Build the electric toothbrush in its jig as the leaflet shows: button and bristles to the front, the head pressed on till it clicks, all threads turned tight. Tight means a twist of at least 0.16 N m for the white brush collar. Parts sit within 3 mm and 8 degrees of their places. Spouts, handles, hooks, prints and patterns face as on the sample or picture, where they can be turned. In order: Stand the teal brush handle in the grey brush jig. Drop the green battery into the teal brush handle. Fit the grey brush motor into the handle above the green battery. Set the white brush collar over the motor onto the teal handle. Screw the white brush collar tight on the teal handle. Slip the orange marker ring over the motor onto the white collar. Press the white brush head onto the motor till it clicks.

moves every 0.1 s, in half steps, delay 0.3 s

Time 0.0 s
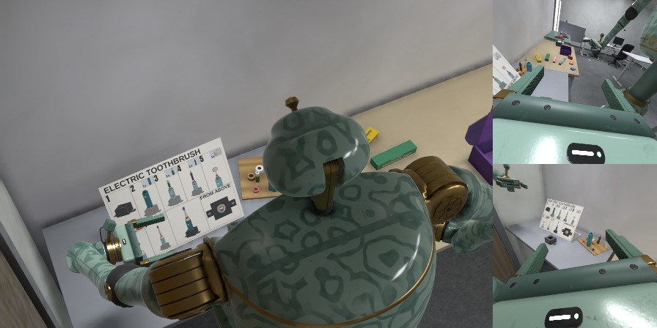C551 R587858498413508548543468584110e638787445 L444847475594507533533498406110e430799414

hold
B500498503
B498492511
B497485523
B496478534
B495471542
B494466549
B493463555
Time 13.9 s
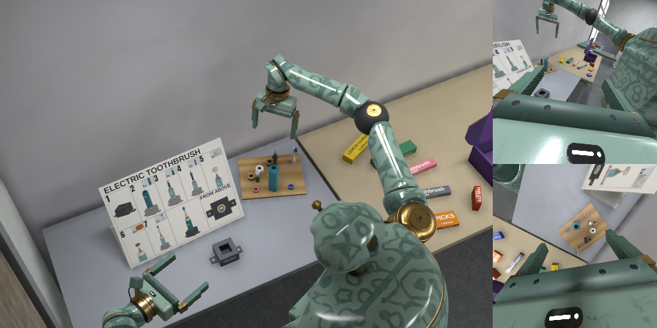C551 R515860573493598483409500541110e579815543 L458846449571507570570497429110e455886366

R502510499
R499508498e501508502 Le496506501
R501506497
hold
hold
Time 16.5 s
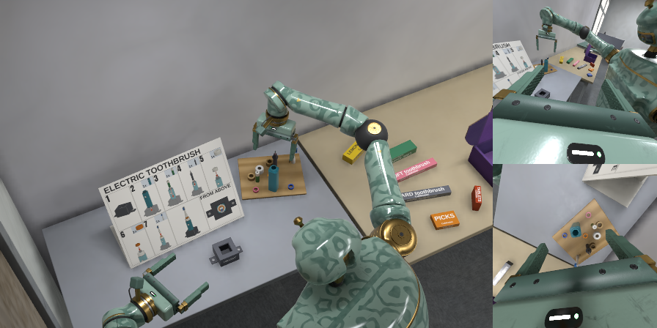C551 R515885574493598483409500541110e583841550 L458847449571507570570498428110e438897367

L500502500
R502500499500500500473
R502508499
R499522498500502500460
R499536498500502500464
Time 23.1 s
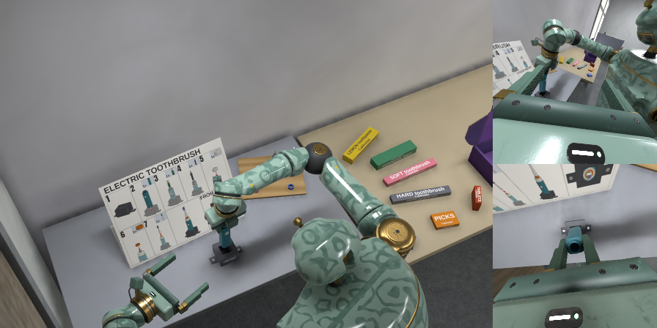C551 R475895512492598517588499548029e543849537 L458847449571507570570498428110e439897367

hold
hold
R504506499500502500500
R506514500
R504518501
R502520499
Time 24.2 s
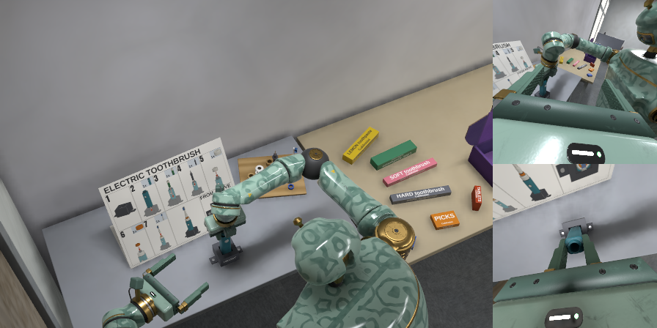C551 R476905511493598518592499540029e542854537 L458847449571507570570498428110e439897367

hold
hold
R502502499500500500515
hold
hold
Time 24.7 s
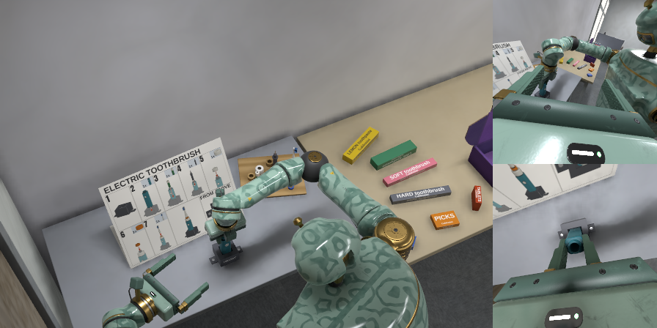C551 R476909511493598518592499540029e542857538 L458847449571507570570498428110e439897367

hold
hold
hold
hold
R502496499
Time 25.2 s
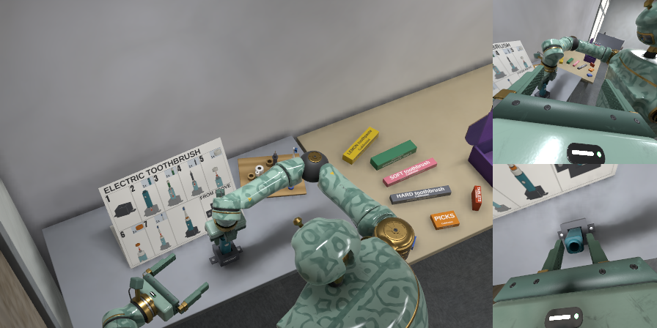C551 R476909511493598518592499540044e542858538 L458847449571507570570498428110e439897367

R500484500
R501466502
R505444509
R510428522503498501500
R517438541503494503500
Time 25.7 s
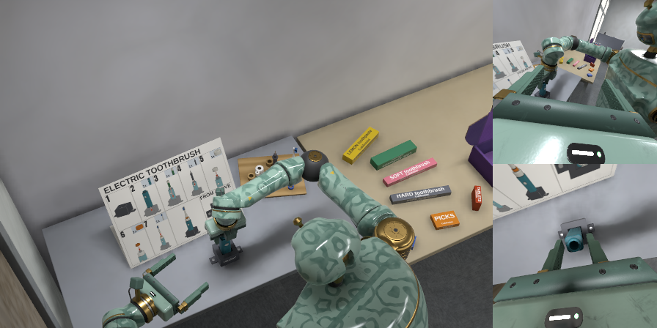C551 R476907511493598518592499540044e542857538 L458847449571507570570498428110e439897367

R522460562505492502496
R529488581508492504500
R535510592510490505500
R536520595510490505500
R536524595508490504496
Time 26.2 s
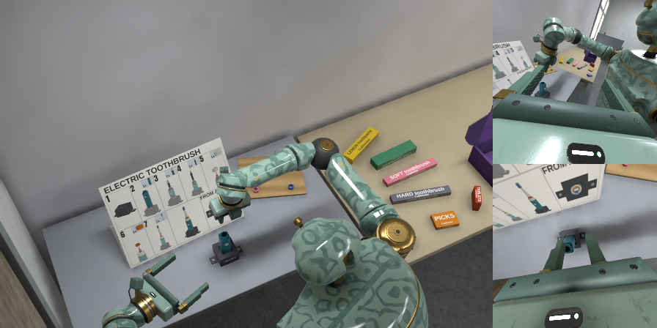C551 R480893522490597520590500544040e548847541 L458847449571507570570498428110e439897367

R535526594508490504500
R534524596508490506500
R534522596510490505500
R535524594510490505494
R535524594509490507500
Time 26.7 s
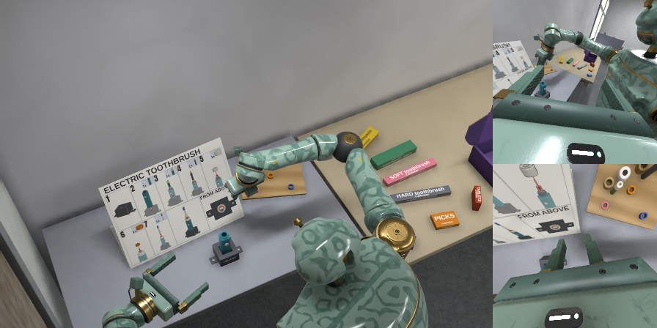C551 R489899548484595527585500552036e567851549 L458847449571507570570498429110e439897367

R534526594509490507500
R531528587508492506500
R525532572506492504500
R518532545
R509528518503498501500
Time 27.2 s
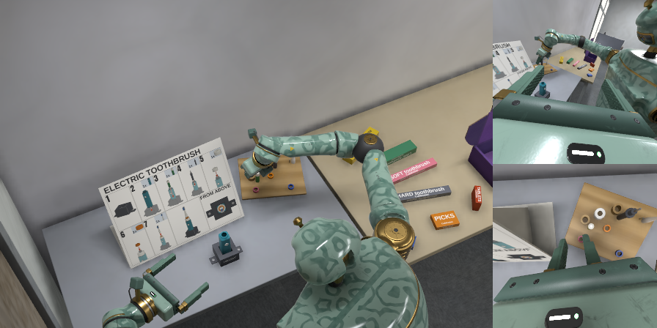C551 R499907574476592532580500560030e583858553 L458847449571507570570498428110e439897367

R502516506503500501500
R500506500
hold
hold
R502514499
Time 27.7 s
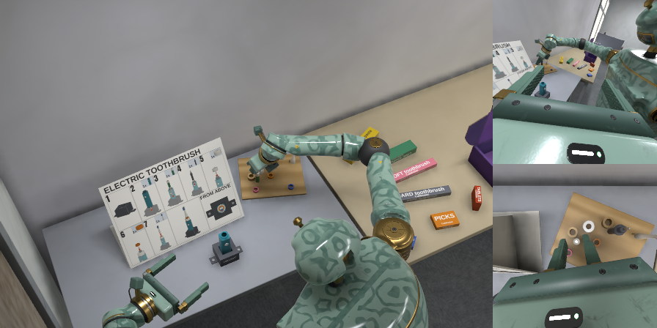C551 R502913582473590534578500563030e588862553 L458847449571507570570498428110e439897367

R501528502
R501530502
R500524500
R501512497
R501504497
hold
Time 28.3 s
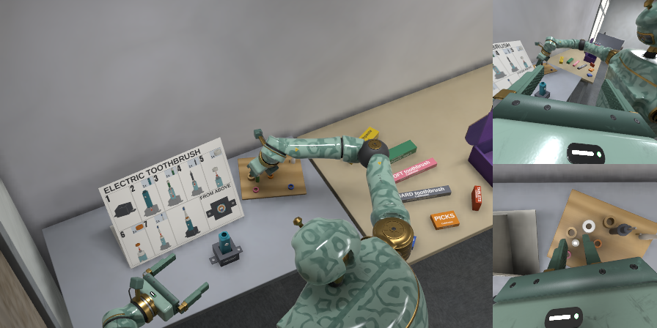C551 R502918583473590534578500562030e588865553 L458847449571507570570498428110e439897367

hold
R502498499500500500470
hold
hold
hold
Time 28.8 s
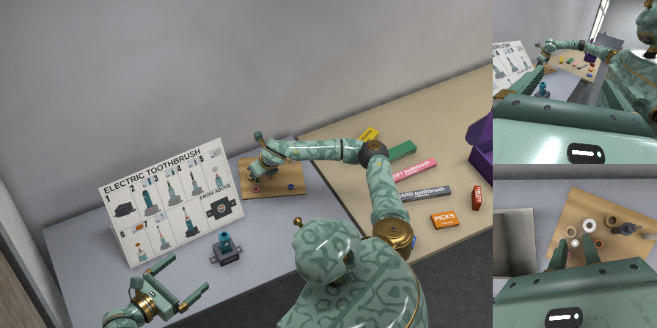C551 R502920582473590534578500562030e588865553 L458847449571507570570498428110e439897367

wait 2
R500484500
R499466498
R500450494500498500500
R495442485500496500500
R486450460500492500500
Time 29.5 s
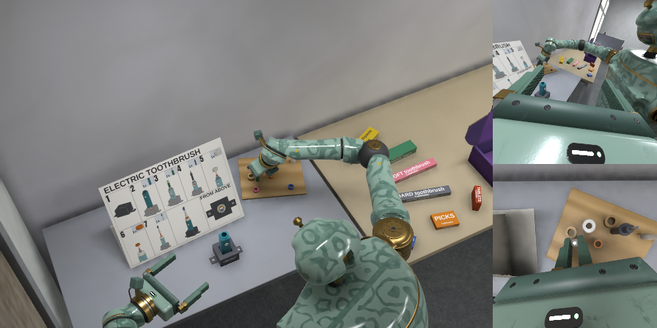C551 R502918583473590534578500562012e588865553 L458847449571507570570498428110e439897367

R477460436500486500500
R470462417500480500500
R466464406500478500500
R464464400500476500500
R464464400498476501500
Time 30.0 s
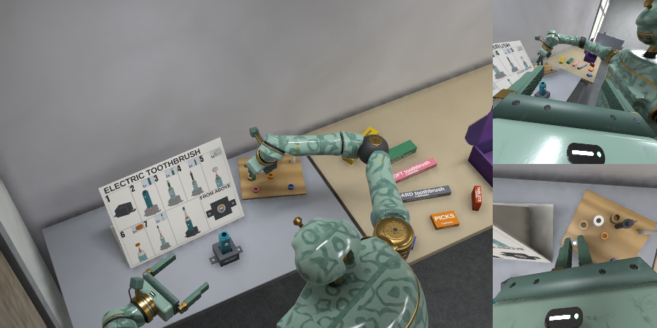C551 R498905572470590532573500569012e587859553 L458847449571507570570498428110e439897367

R464464400498476501500
R464466400500478500500
R464466400500478500500
R464466400500476500500
R465464402500476500500
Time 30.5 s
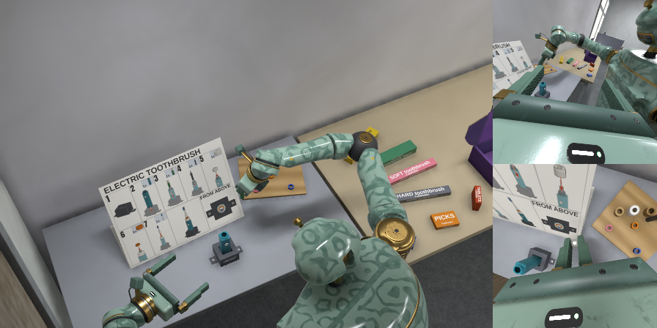C551 R488896546464590525556500583012e578854552 L458847449571507570570498428110e439897367

R466466404500478500500
R472476415497480499500
R477490430498484501500
R485504457500490500500
R493516479500494500500
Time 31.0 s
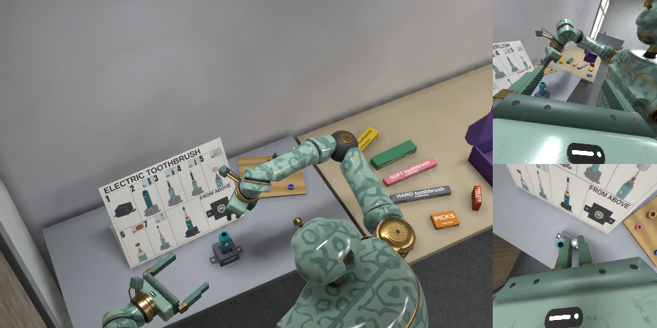C551 R478887519460590517537499593012e563848548 L458847449571507570570498428110e439897367

R498514494
R501506497
R502500499
hold
hold
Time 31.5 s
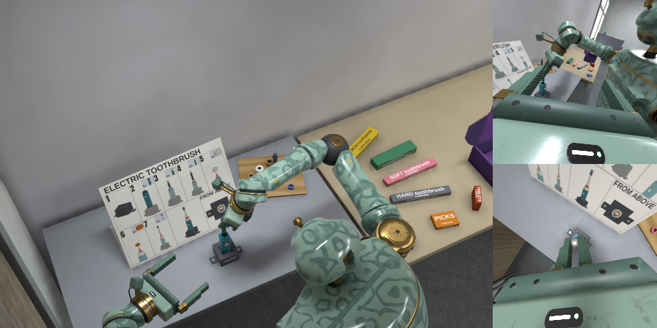C551 R475889511459590514531500595012e556848545 L458847449571507570570498428110e439897367

R500506500498500501500
R500512500
R500514500
R500514500
R502518499
R502524499
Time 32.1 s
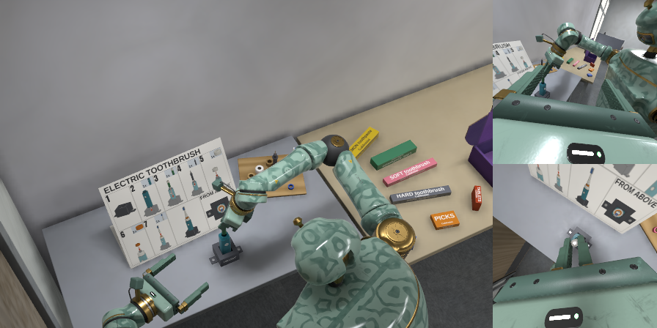C551 R475890511459590513531501595012e556850545 L458847449571507570570498428110e439897367

R500532500
R500534500
R502526499
R502514499
R501508497
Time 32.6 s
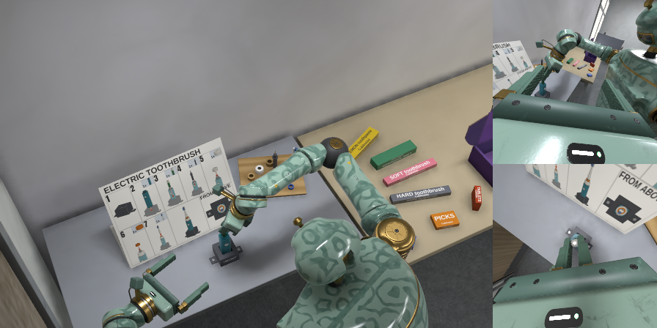C551 R475898511459590513531501595012e556855546 L458847449571507570570498428110e439897367

hold
hold
hold
R500498500500500500516
hold
